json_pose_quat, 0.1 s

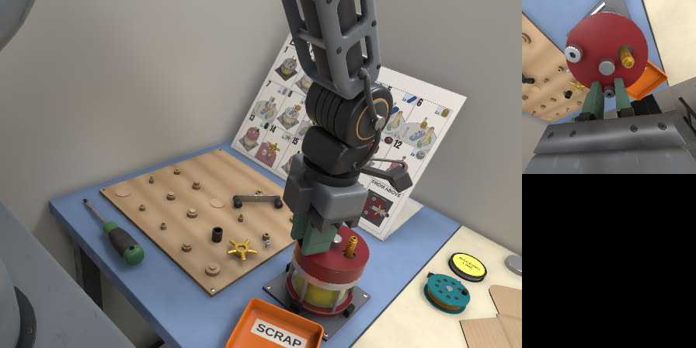R 453 -96 110, 0 0 -100, -44 -90 0, 20. Base. Camera 58 -277 455, 70 49 -52, 64 -75 15
{"arm": {"position": [0.453, -0.096, 0.110], "rotation": [0.000, -0.974, 0.227, 0.001], "gripper": 0.020}, "base": [0.000, 0.000, 0.000]}

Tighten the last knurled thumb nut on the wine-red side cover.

{"arm": {"position": [0.453, -0.096, 0.111], "rotation": [0.000, -0.974, 0.226, 0.001], "gripper": 0.000}}
